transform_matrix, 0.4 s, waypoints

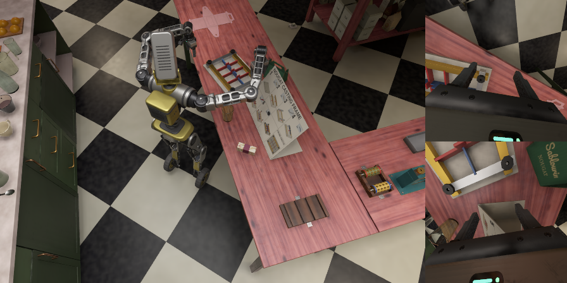R 494 -397 1138, 0 -1 -100, 80 -60 0, 80. L 470 130 1135, 0 0 -100, 46 89 0, 81. Base. Camera -780 -822 2547, 41 27 -87, 50 -87 -3
right matrix: 0.602 0.799 -0.003 0.494 0.799 -0.602 -0.007 -0.397 -0.007 0.002 -1.000 1.138; gripper: 0.080
left matrix: -0.888 0.460 -0.004 0.470 0.460 0.888 0.000 0.130 0.003 -0.002 -1.000 1.135; gripper: 0.081
base: 0.000 0.000 0.000

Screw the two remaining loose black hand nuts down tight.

done
